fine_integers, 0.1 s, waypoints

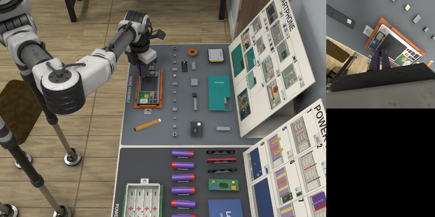R 599 31 38, -1 0 -100, 73 -69 -1, 7. Base. Camera 705 -830 936, -3 61 -79, 100 0 -4
59946,3098,3841,-28809,-12376,51,719,0,0,0

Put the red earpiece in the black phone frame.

61537,-2325,3849,-26099,-17506,36,692,-4,-28,6
